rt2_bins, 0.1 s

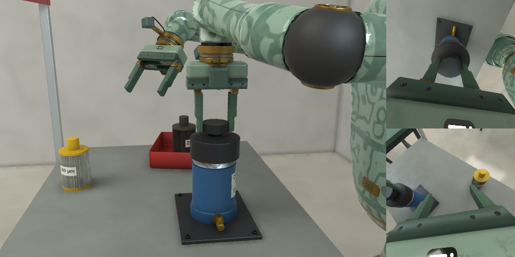R 609 -225 240, 46 57 -68, 78 -62 0, 88. L 476 -30 197, 1 0 -100, -100 3 -1, 50. Base. Camera 598 661 386, -11 -96 -27, -99 12 -1

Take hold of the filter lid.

0 128 128 128 128 128 128 50 128 128 127 128 128 128 168 128 128 128
